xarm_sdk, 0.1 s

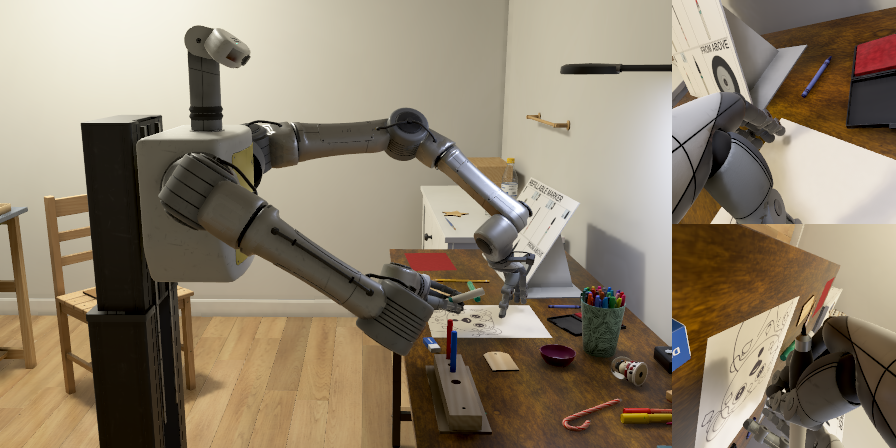R 590 208 58, 91 19 -37, -26 95 -16, 0, tips 18 47 133, 26 55 135, 7 51 134, -11 57 131. L 739 286 32, 1 1 -100, -51 -86 -2, 104, tips 9 6 133, 25 -112 135, 7 -115 136, -11 -113 131. Base. Camera 367 -1307 622, -4 97 -23, 100 4 -1
right.set_servo_cartesian([590.0, 207.9, 57.9, -155.8, 66.4, -142.2])
right.set_gripper_position(0)
right.move_thumb(18.1, 47.3, 132.7)
right.move_index(25.6, 54.7, 135.5)
right.move_middle(6.7, 51.0, 134.3)
right.move_ring(-11.1, 57.5, 131.4)
left.set_servo_cartesian([739.5, 285.6, 32.1, -179.1, -0.1, -30.5])
left.set_gripper_position(849)
left.move_thumb(9.4, 6.3, 133.2)
left.move_index(24.8, -112.4, 134.7)
left.move_middle(6.6, -114.6, 136.0)
left.move_ring(-10.9, -113.0, 131.3)
base.move(0.0, 0.0, 0.0)

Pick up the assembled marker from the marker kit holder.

right.set_servo_cartesian([589.3, 207.7, 58.1, -155.8, 66.4, -142.2])
right.move_thumb(20.2, 64.5, 125.1)
right.move_index(22.0, 41.7, 129.3)
right.move_middle(6.2, 47.5, 132.2)
right.move_ring(-11.0, 55.6, 130.6)
left.set_servo_cartesian([739.7, 285.2, 56.1, -183.1, -1.9, -26.4])
left.set_gripper_position(847)
left.move_thumb(9.3, 9.4, 133.2)
left.move_index(24.8, -112.5, 134.7)
left.move_middle(6.6, -113.2, 135.0)
left.move_ring(-10.9, -113.2, 131.3)
base.move(-0.1, -0.1, 0.0)
